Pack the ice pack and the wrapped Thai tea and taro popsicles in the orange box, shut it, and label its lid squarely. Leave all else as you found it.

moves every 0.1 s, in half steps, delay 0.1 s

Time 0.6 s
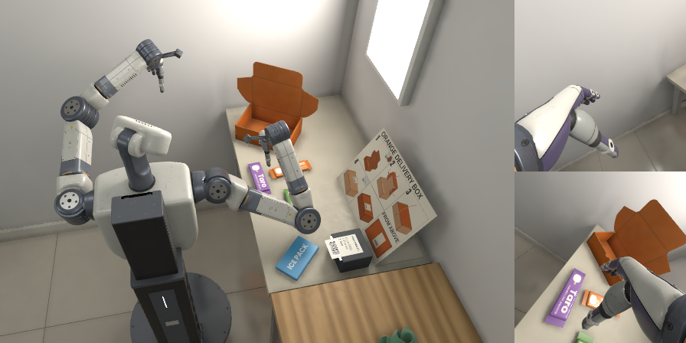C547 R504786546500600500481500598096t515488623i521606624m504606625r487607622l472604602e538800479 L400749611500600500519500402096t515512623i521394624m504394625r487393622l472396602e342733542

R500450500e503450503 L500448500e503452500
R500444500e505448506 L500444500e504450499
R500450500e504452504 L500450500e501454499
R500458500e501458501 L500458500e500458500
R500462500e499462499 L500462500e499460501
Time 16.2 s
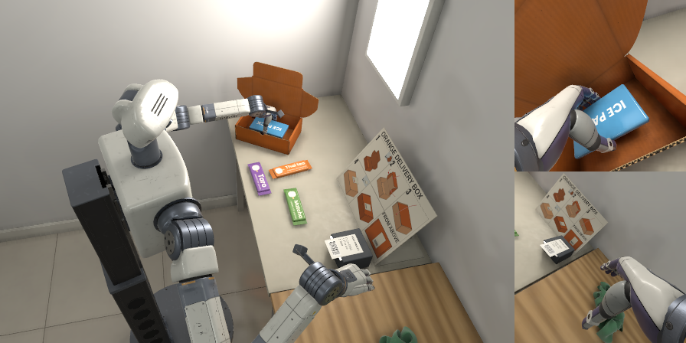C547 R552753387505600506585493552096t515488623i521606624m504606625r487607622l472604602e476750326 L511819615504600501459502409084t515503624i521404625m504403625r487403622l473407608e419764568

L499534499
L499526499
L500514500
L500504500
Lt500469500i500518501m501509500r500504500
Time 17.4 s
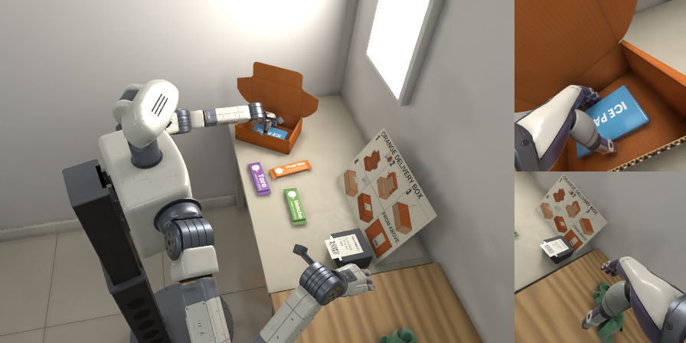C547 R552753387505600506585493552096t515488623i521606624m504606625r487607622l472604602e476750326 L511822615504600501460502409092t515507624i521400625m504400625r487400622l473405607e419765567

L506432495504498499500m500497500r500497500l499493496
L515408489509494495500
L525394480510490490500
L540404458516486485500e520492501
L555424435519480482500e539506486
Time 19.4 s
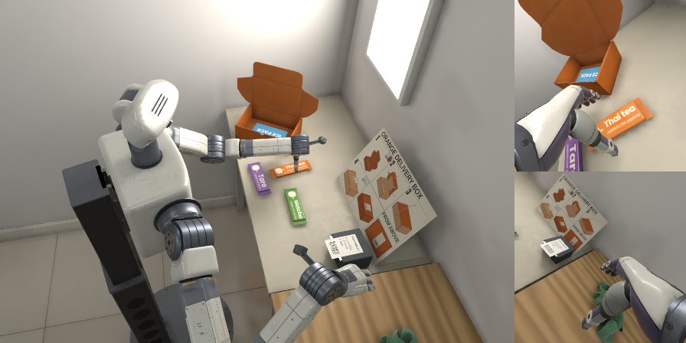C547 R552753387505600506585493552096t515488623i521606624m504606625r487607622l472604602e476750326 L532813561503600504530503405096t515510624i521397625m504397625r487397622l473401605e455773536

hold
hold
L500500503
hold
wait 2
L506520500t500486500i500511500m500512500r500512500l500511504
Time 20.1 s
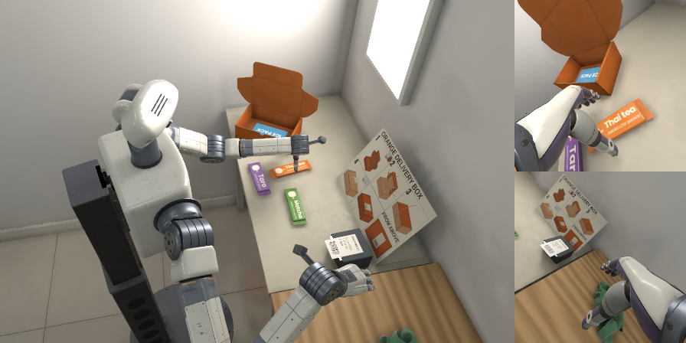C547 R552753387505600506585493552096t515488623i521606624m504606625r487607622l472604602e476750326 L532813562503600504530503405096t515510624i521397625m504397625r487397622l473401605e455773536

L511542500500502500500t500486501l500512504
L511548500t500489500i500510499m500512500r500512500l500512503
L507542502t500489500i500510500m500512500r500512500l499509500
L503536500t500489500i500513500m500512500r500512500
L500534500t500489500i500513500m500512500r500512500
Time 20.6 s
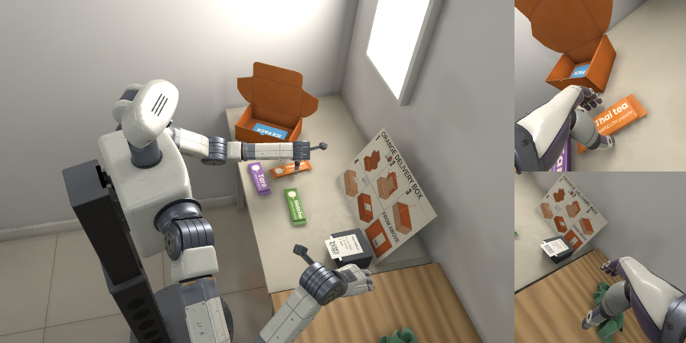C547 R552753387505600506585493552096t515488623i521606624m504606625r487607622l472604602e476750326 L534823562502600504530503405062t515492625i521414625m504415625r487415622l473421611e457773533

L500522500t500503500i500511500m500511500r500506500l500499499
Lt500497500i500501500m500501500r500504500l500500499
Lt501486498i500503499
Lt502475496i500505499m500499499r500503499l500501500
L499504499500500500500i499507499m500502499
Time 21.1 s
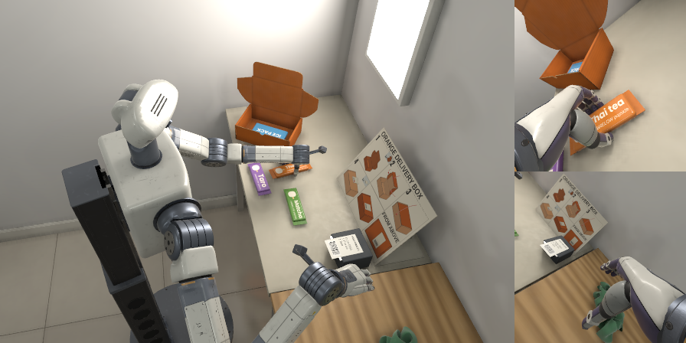C547 R552753386505600506585493552096t515488623i521606624m504606625r487607622l472604602e476750326 L534826562503600504529503404050t515487624i521422625m504421625r487423622l472422609e457773532

Lt501477496i499512499m500508499r501504499l500504500
L499502501t500479496i500513498
hold
Lt500478496
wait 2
L499498501
L499492501e498496510
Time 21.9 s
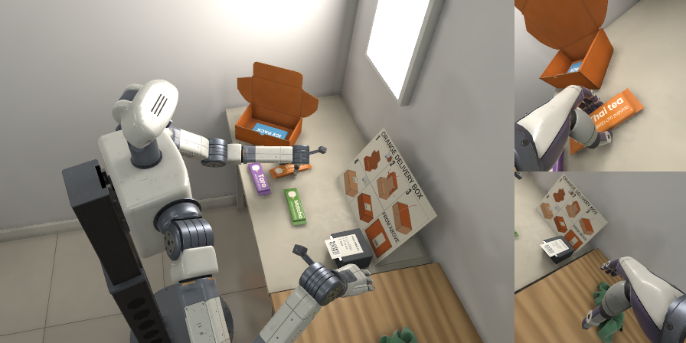C547 R552753387505600506585493552096t515488623i521606624m504606625r487607622l472604602e476750326 L534826562503600504530503405048t516486624i521422625m504422625r488423621l472426609e457773532

L499474501500502500500
L497454506499506499500
L487436515499516499500
L476420530500526497500
L463414551499534499500
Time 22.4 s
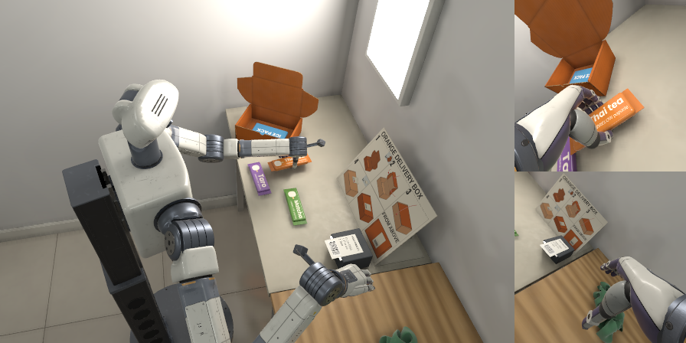C547 R552753386504600506585493552096t515488623i521606624m504606625r487607622l472604602e476750326 L530810567505600503515503401048t516486624i521422625m504422625r488423621l472426609e450774540

L452416569497540500500e428486584
L450434590496540501500e422478586
L452456604496540501500e424472577
L458472613499540501500e425470567
L461482616500538500500
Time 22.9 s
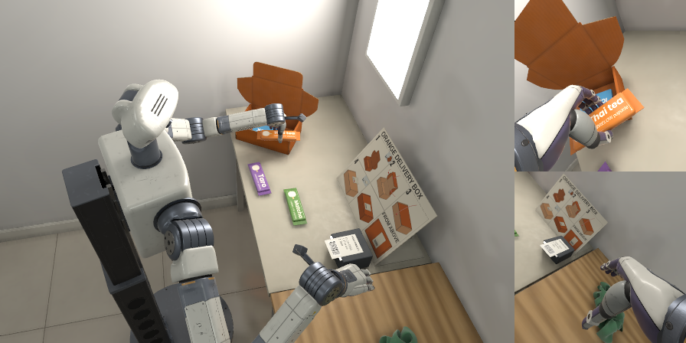C547 R552753387505600506585493552096t515488623i521606624m504606625r487607622l472604602e476750326 L519797590504600499481500402048t516486624i521422625m504422625r488423621l472426609e431768561

L463486613501536499500t499478496m501507498
L468490604504534499500
L475508578504526499500
L484524550503516497500
L492522524501508499500
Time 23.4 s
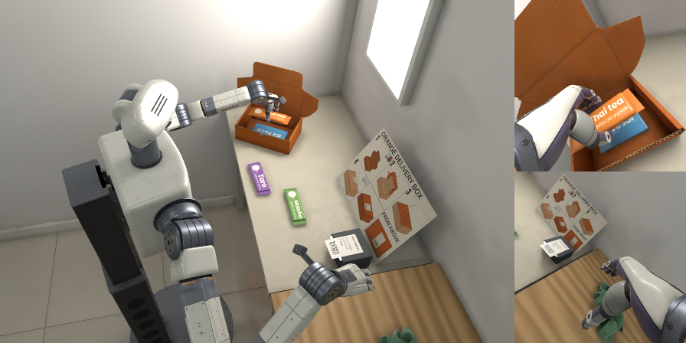C547 R552753387505600506585493552096t515488623i521606624m504606625r487607622l472604602e476750326 L512798613505600500456502410048t515486624i521422625m504422625r488423621l472426609e419762569

hold
hold
L500500500
L500504500
L501524501
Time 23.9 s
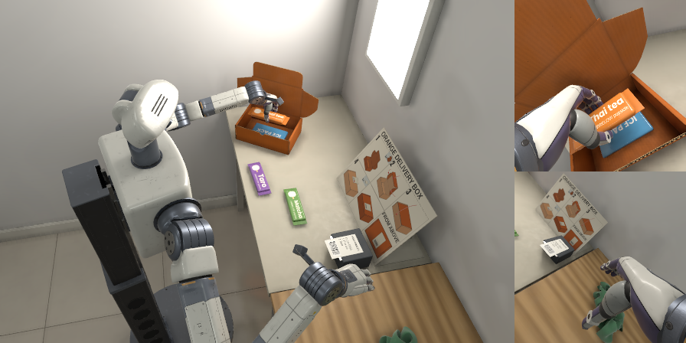C547 R552753387505600506585493552096t515488623i521606624m504606625r487607622l472604602e476750326 L512799614505600501455503411048t515486624i521422625m504422625r488423621l472426609e418762569

L500548500
L501562499
L501566499
L500562500e500512489
L499554499
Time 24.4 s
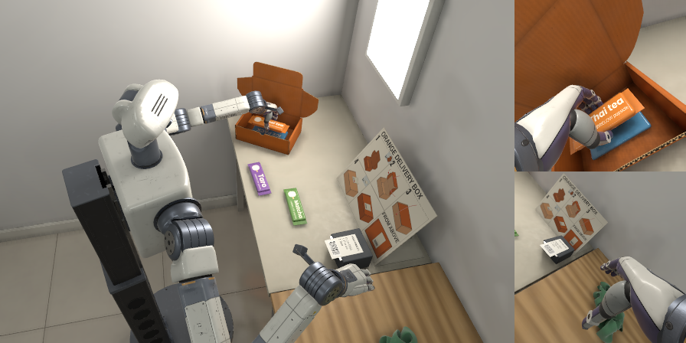C547 R552753387505600506585493552096t515488623i521606624m504606625r487607622l472604602e476750326 L512814614505600500455503411048t515486624i521422625m504422625r488423621l472426609e419767566

L500540500
L500530500
L500516500
hold
hold
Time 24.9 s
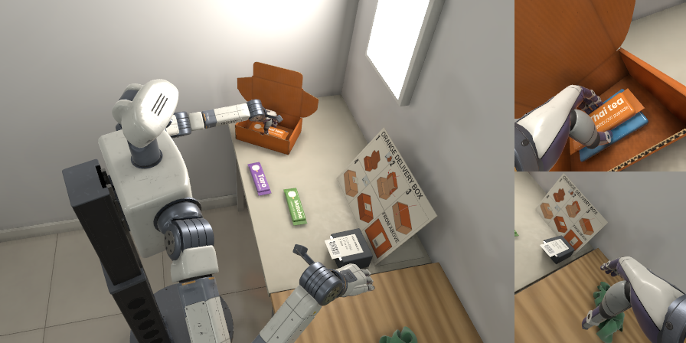C547 R552753387505600506585493552096t515488623i521606624m504606625r487607622l472604602e476750326 L512821614505600501455503411048t515486624i521422625m504422625r488423621l472426609e419768564

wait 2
L500496500t499483498i500509499m500505499r500503500
L500492500t500494500i500503500m500502500r500501500
L500486500t500501500i500499500m500499500r500499500l500499500
L500478500t500503500i500497500m500497500r500497500l500496500
L500460500500502500500t500504500i500495500m500495500r500495500l500494500
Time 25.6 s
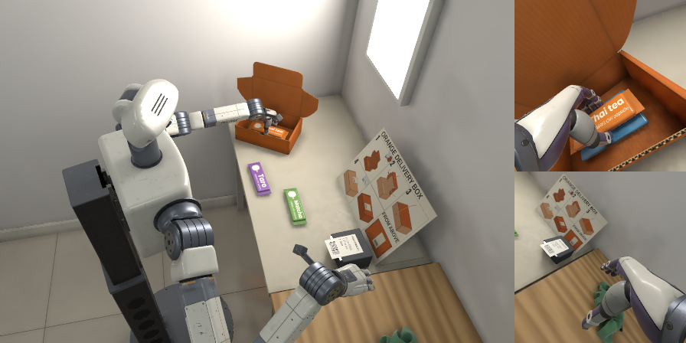C547 R552753387505600506585493552096t515488623i521606624m504606625r487607622l472604602e476750326 L512818614505600501455503411053t515488624i522420625m504421625r488421622l472424609e419768565

L501440499500504500500t500515500i500484500m500484500r500483500l500480498
L506418489499510501500t500518500i500481500m500481500r500483500l500478496
L509406475494520503500t500513500r500486500
L496430443490532504500i499495500r500493500
L485462410489542502500r500496500e453486517
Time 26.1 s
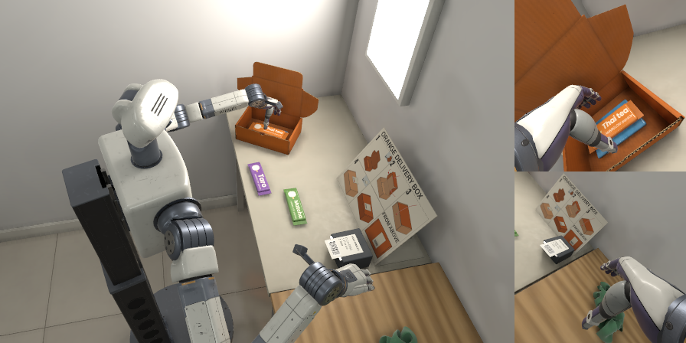C547 R552753387504600506585493552096t515488623i521606624m504606625r487607622l472604602e476750326 L512799608504600497442499418091t515507625i521400625m504401625r487401622l473402605e416762570

L473490391489546500500
L464504386490546498500
L465518383494544497500
L467526383497544494500
L472532382500540494500
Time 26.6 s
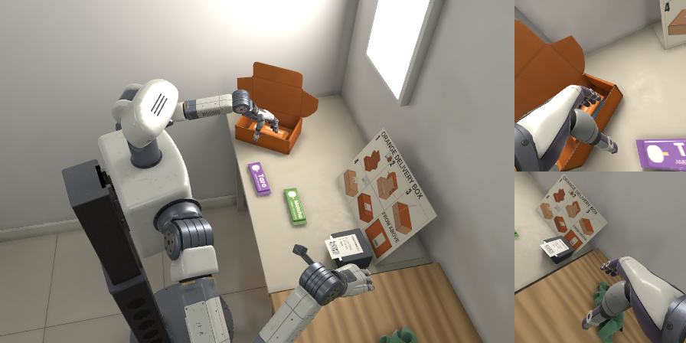C547 R552753387505600506585493552096t515488623i521606624m504606625r487607622l472604602e476750326 L504800577503599490414497449091t515506625i521401626m504400625r487400622l473402605e399762570

L473534383503536494500
L480532387506530495500
L487532398507524496500
L493538425507516499500
L496542457503510500500
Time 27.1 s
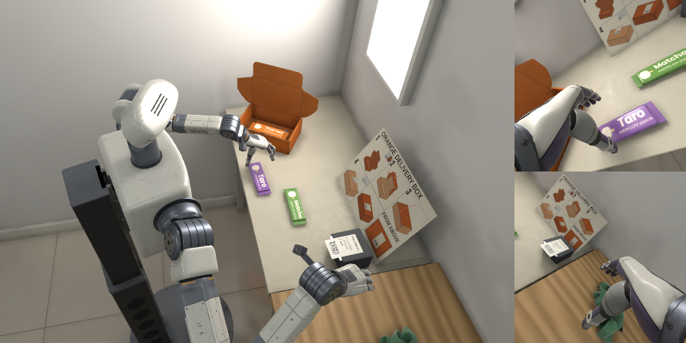C547 R552753386505600506585493552096t515488623i521606624m504606625r487607622l472604602e476750326 L499809551505600496404503472091t515506625i521401626m504400625r487400622l473402605e392768566

L498530480
hold
L500500500500500500500
hold
L501504501t500496500i500505500m500506500r500505500l500505502
L501522501t500490500i500511500m500512500r500511500l500511504
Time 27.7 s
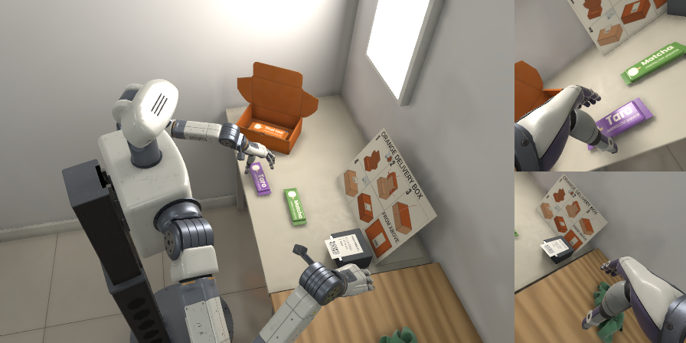C547 R552753387505600506585493552096t515488623i521606624m504606625r487607622l472604602e476750326 L499813548505600496403503474090t515506625i521401626m504401625r487400622l473402606e392769564

L500540500t500490500i500511500m500512500r500511500l500512503
L499546499t500491500i500510500m500512500r500511500l499512501
L499542499t500491500i500510500m500512500r500511500
L499540501t500491500i500510500m500512500r500512500l499504498
L500534500t500492500i500511500m500505500r500511500l500500499
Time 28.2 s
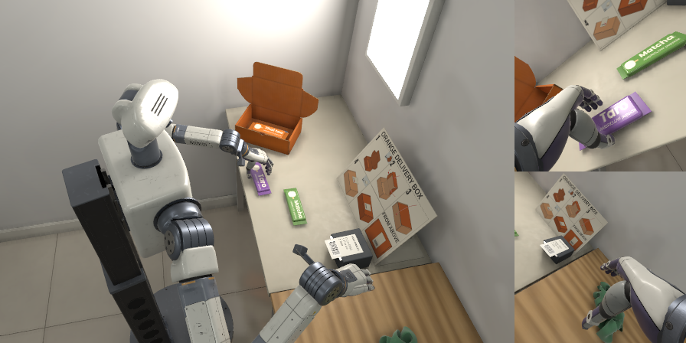C547 R552753387505600506585493552096t515488623i521606624m504606625r487607622l472604602e476750326 L499823548504600496403503474057t515491625i521418626m504420626r488418622l473421610e391773561

L500520500t500497500i500505500m500499500r500505500l500503500
Lt500501499i500501499m500501499r500501500l500505500
Lt501492499i500504499m500504499r500501500
Lt501483498i500508499m500506499r500502499
Lt501478497i500511498m500506499r500503499
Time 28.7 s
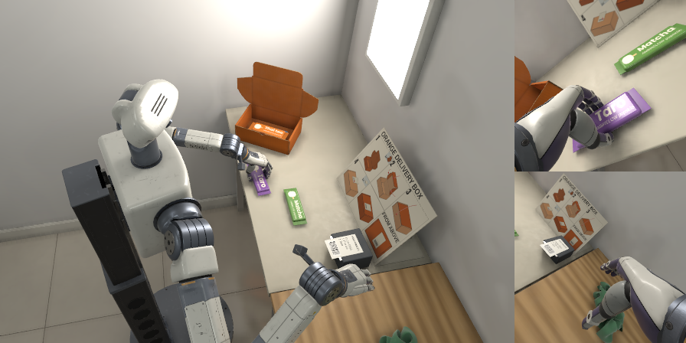C547 R552753387505600506585493552096t515488623i521606624m504606625r487607622l472604602e476750326 L499826548505600496403503474050t515489624i521424625m504424625r487424622l472426609e391774560

hold
L500504500t501477497i500513498m500508499l500504500
hold
L500502500l500501500
L499500501l500501500
L499494501
L500478503500498500500
L503460509500496500500
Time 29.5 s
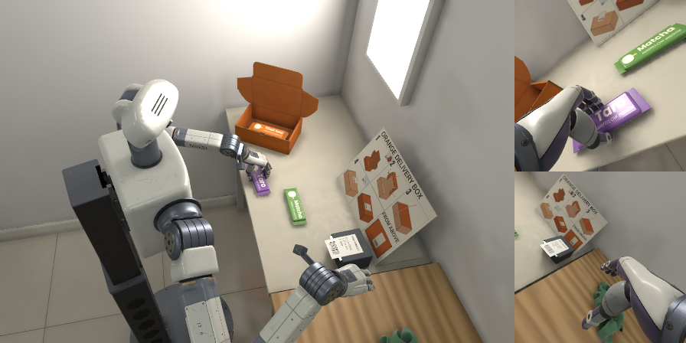C547 R552753387504600506585493552096t515488623i521606624m504606625r487607622l472604602e476750326 L498824548504600496404503474048t516489624i521425625m504425626r487425621l472428609e391773561

L506444524501490499500
L511436544501482499500
L515434568500472500500
L517436591501464501500e523480522
L518442601503462500500
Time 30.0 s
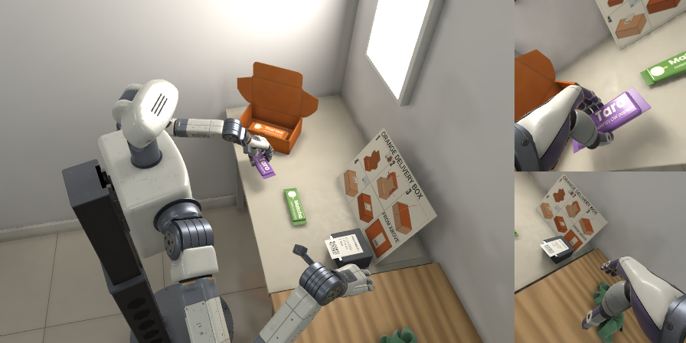C547 R552753387505600506585493552096t515488623i521606624m504606625r487607622l472604602e476750326 L502808563505600497411503455048t516489625i521425625m504425626r487425621l472428609e395769565

L518444604501462499500
L517452610500460500500
L516460611500460500500
L517470615500458500500
L516480614500458500500
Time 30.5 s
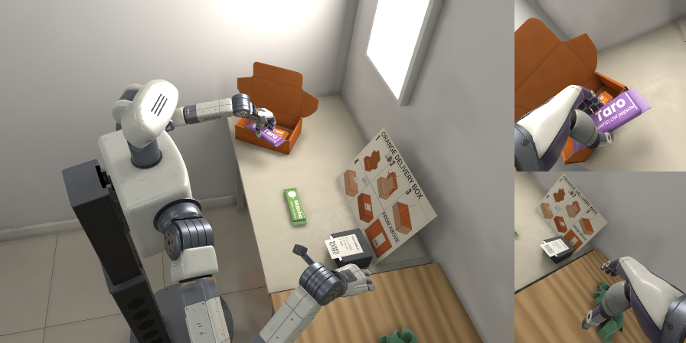C547 R552753387505600506585493552096t515488623i521606624m504606625r487607622l472604602e476750326 L506796593506600499434504425048t516489625i521425625m504425626r487425621l472428609e405765568

L517486610500460500500t500476496m500508498l501501500
L515494601500464500500
L510514573500474500500
L507528546503484500500
L503522521503492500500
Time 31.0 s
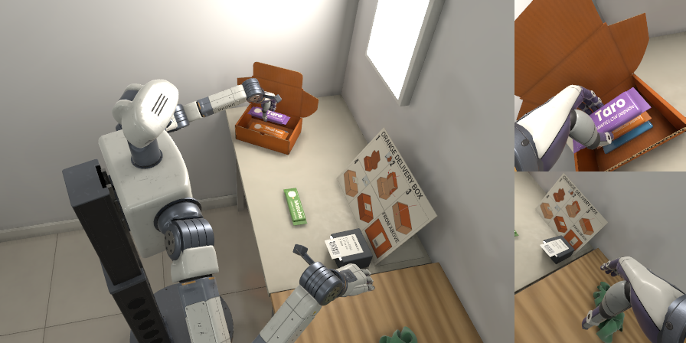C547 R552753387505600506585493552096t515488623i521606624m504606625r487607622l472604602e476750326 L510797615506600500457503410048t516488624i521425625m504425626r487425621l473429609e418764568

hold
hold
L499500499
L499504501
L499520501
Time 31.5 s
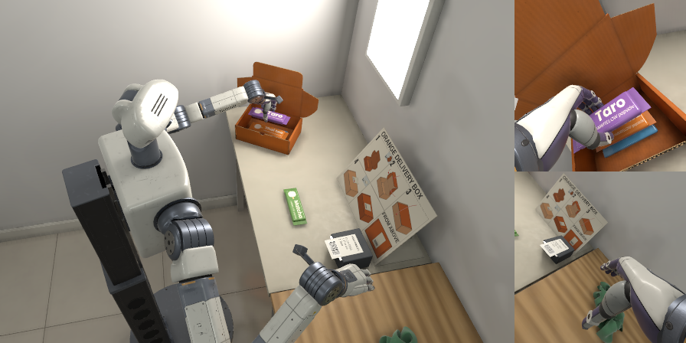C547 R552753387505600506585493552096t515488623i521606624m504606625r487607622l472604602e476750326 L510799616506600501458503409048t516488624i521425625m504425626r487425621l473429609e418764568

L500538500500502500500
L500550500
L500552500500502500500e496510493
L501548499
L500540500t499477496m501508497l499500500
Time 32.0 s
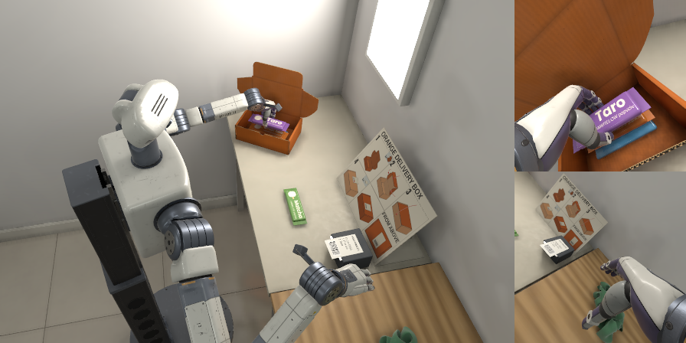C547 R552753387505600506585493552096t515488623i521606624m504606625r487607622l472604602e476750326 L510811616506600500457503410048t516488624i521425625m504425626r487425621l473429609e418767566

L499530499
L499524499
L500512500
L500504500
hold
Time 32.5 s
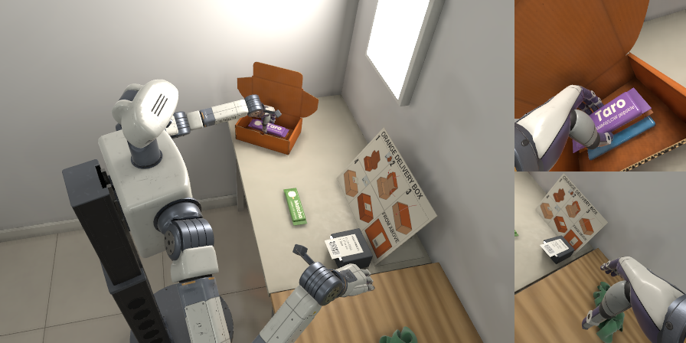C547 R552753387505600506585493552096t515488623i521606624m504606625r487607622l472604602e476750326 L510816616506600500457503410048t515489624i521425625m505425625r487425621l472428609e418769564

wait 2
L500498500t500482498i500509499m500506499r501501500
L500494500t500494500i500503500m500502500r500501500
L500486500t500501500i500499500m500499500r500499500l500499500
L500478500t500503500i500497500m500497500r500497500l500496500
L500462500t500504500i500495500m500495500r500495500l500494500
L499446496t500505500i500491500m500492500r500492500l500488500
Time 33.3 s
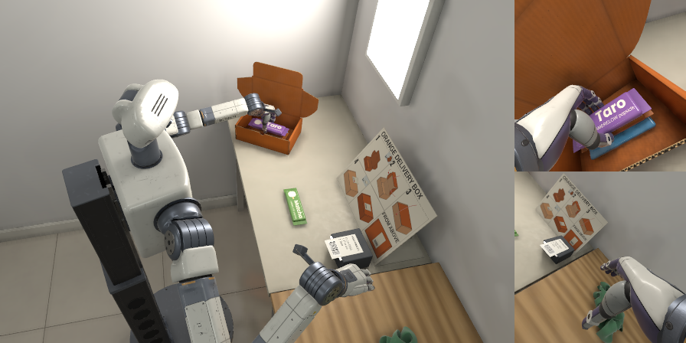C547 R552753387505600506585493552096t515488623i521606624m504606625r487607622l472604602e476750326 L510813616506600500457503410054t515491624i521423626m504422625r488422622l472426609e418767566

L494440473t500501500i500493500
L486442447501502501500t500498500i500497500
L473454430501506504500t500497500l500497500
L467466424500508503500e454498507
L471492440499506501500
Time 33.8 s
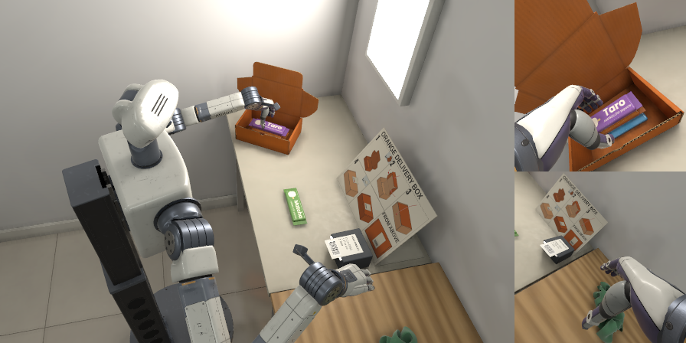C547 R552753387504600506585493552096t515488623i521606624m504606625r487607622l472604602e476750326 L506798605505600502455504411061t515492625i521416626m504415625r488415622l472414609e410766568

L479514462t500499500
L489518483497502503500
L497508494499502501500
hold
hold
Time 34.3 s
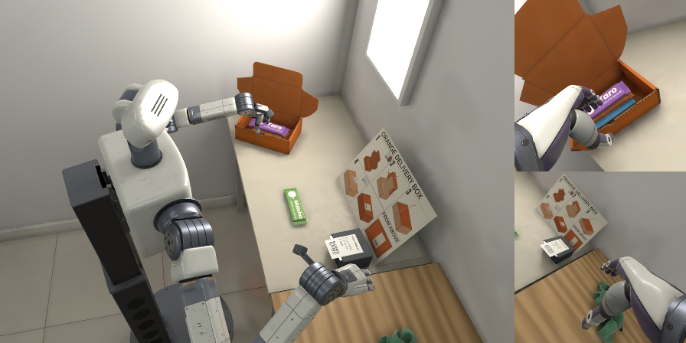C547 R552753387505600506585493552096t515488623i521606624m504606625r487607622l472604602e476750326 L502800597505600501452503412060t515491625i521416626m504415625r488415622l472413610e406767567

hold
hold
L501520501496500496500t500495500i500504500m500505500r500505500l500504500
L503538500493500493500
L501546499495500494500i500504500m500505500r500505500l500503500
L500544500497500497500t500496500i500505500m500505500r500505500l500503500
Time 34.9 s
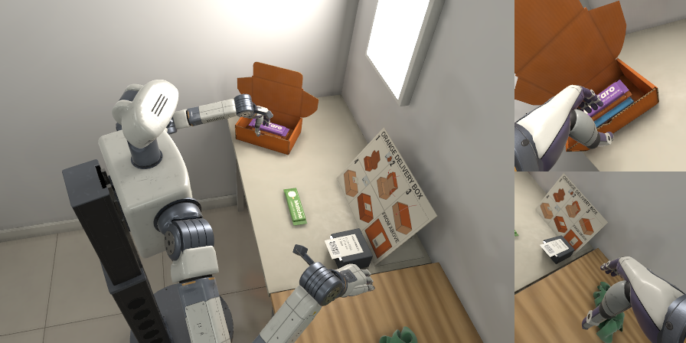C547 R552753387505600506585493552096t515488623i521606624m504606625r487607622l472604602e476750326 L503805597508600497452501412053t515487625i521419626m504420625r488420622l473417610e404769565

L500540500t500496500i500505500m500505500r500505500l500504500
L500538500t500496500i500506500m500505500r500505500
L500524500t500496500i500506500m500505500r500505500l500503500
Lt500496500i500507500m500505500r500505500l500503500
Lt500496500i500507500m500505500r500505500l500503500
